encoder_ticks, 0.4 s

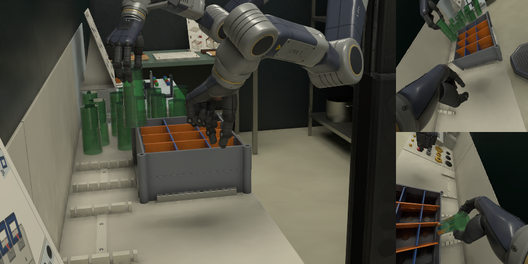R joints -11 60 -26 54 40 -76 -27, 604 91 261, 0 0 -100, 50 87 0, 41, tips 15 17 124, 24 73 125, 6 73 125, -10 43 56, -22 42 51. L joints 53 49 -16 56 51 -109 -93, 466 456 192, 0 0 -100, -42 91 0, 5, tips 15 -32 124, 16 -61 125, 6 -43 74, -10 -40 66, -21 -39 60. Torso joints 722. Base. Camera 653 1382 475, -15 -95 -27, -99 17 -3
1926,2727,1752,2659,2503,1185,1746,41,15,17,124,24,73,125,6,73,125,-10,43,56,-22,42,51,2655,2605,1863,2688,2627,803,987,5,15,-32,124,16,-61,125,6,-43,74,-10,-40,66,-21,-39,60,722,0,0,2048

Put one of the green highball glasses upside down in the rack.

1796,2763,1735,2593,2457,1244,1852,26,17,38,120,23,62,123,6,64,122,-10,42,56,-22,42,51,2655,2604,1863,2689,2627,803,987,5,15,-32,124,15,-60,125,7,-43,73,-10,-40,66,-21,-39,59,722,0,0,2048
